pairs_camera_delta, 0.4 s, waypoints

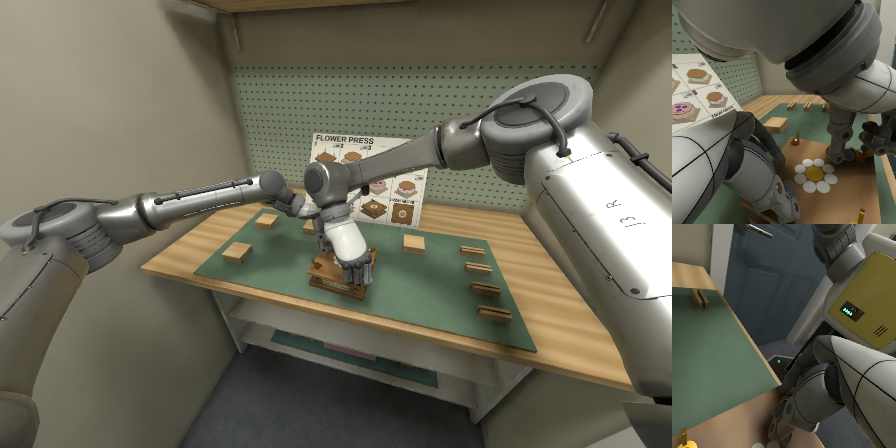R 54 123 517, 14 80 59, 30 53 -79, 6, tips 17 33 124, 19 63 123, 7 48 70, -11 45 63. L 11 62 599, 36 91 18, -89 40 -22, 12, tips 16 -31 122, 18 -71 124, 7 -47 80, -11 -44 72. Base. Head 1 34. Camera 455, 0 -83 -56

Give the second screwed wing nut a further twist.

R: position x=-1 y=+1 z=-1 rotation rx=+0.4 ry=-10.5 rz=-7.8 grip=-6 thumb thumb_x=+2 thumb_y=+23 thumb_z=-9 index index_x=+4 index_y=-18 index_z=-10 middle middle_x=+0 middle_y=+0 middle_z=-1 ring ring_x=+0 ring_y=+1 ring_z=-1 | L: position x=+0 y=+10 z=+5 rotation rx=-0.6 ry=+0.2 rz=-0.3 grip=+8 thumb thumb_x=-2 thumb_y=+8 thumb_z=+3 index index_x=+0 index_y=+1 index_z=-1 middle middle_x=-1 middle_y=-1 middle_z=+2 ring ring_x=+0 ring_y=+0 ring_z=+0 | base forward=+0 left=+0 turn_left=+0.0
